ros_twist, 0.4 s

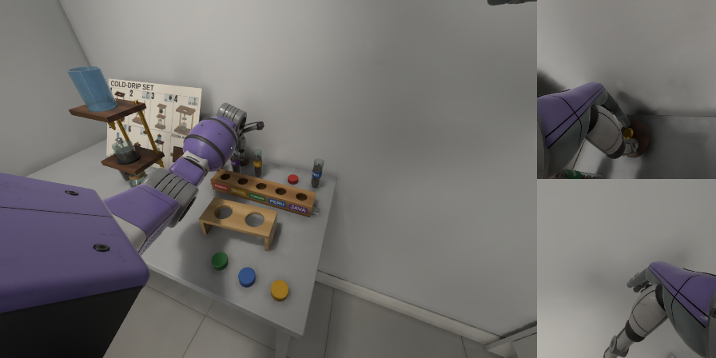R 443 93 484, 44 89 -14, 89 -43 15, 96, tips 15 -12 123, 21 106 124, 4 106 125, -13 107 122. L 608 576 31, 4 -3 -100, -58 -82 0, 12, tips 15 -28 124, 15 -66 125, 6 -43 74, -10 -40 66. Base. Camera 179 57 450, 58 52 -63, 66 -75 0

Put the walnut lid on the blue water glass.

right_twist: {linear: {x: 0.000, y: 0.000, z: 0.000}, angular: {x: 0.00, y: 0.00, z: 0.00}}
right_gripper: {position: 0.096}
right_thumb: {thumb_x: 0.000, thumb_y: 0.000, thumb_z: 0.000}
right_index: {index_x: 0.000, index_y: 0.000, index_z: 0.000}
right_middle: {middle_x: 0.000, middle_y: 0.000, middle_z: 0.000}
right_ring: {ring_x: 0.000, ring_y: 0.000, ring_z: 0.000}
left_twist: {linear: {x: 0.000, y: 0.000, z: 0.000}, angular: {x: 0.00, y: 0.00, z: 0.00}}
left_gripper: {position: 0.004}
left_thumb: {thumb_x: 0.000, thumb_y: -0.008, thumb_z: 0.000}
left_index: {index_x: 0.002, index_y: 0.015, index_z: 0.000}
left_middle: {middle_x: 0.000, middle_y: 0.000, middle_z: 0.000}
left_ring: {ring_x: 0.000, ring_y: 0.000, ring_z: 0.000}
cmd_vel: {linear: {x: 0.000, y: 0.000}, angular: {z: 0.000}}
